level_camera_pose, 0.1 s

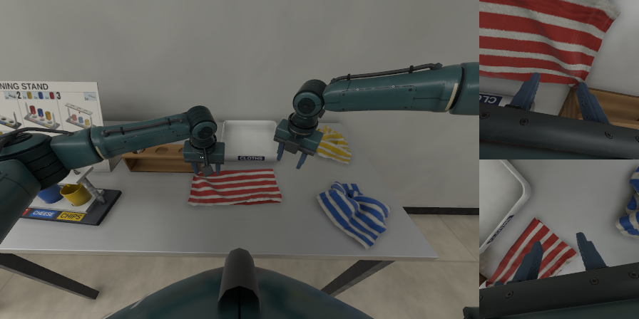R 151 373 397, 0 99 13, 85 7 -52, 52. L -106 425 404, -8 97 21, -100 -8 -1, 57. Base. Head 0 43. Camera 477, 0 68 73, 100 0 0
R538593349500599513585507448052 L474606351492597521400492499057 B500500500 E500500

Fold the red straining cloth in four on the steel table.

R533595352499599511591505460052 L477604347493597522400494498057
